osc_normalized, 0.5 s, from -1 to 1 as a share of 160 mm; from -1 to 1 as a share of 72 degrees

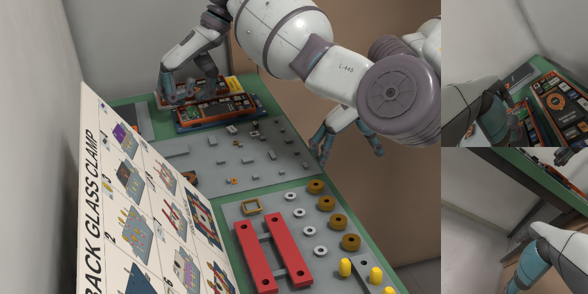R 352 -147 677, -9 -2 -100, 100 3 -9, 119, tips 21 -14 152, 30 130 154, 6 130 154. L 701 -96 887, -2 12 -99, -96 -27 -1, 8, tips 24 -38 133, 26 -78 136, 9 -54 92. Base. Camera 585 902 1407, 6 -84 -54, -99 1 -11

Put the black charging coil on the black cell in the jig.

[0.000, 0.000, 0.000, 0.000, 0.000, 0.000, -1.00, 0.000, 0.000, 0.000, 0.000, 0.000, 0.000, 0.000, 0.000, 0.000, -0.002, 0.000, 0.100, -0.001, -0.001, -0.007, 0.86, 0.000, 0.000, 0.000, 0.000, 0.000, 0.000, 0.000, 0.000, 0.000, 0.000, 0.000, 0.000]
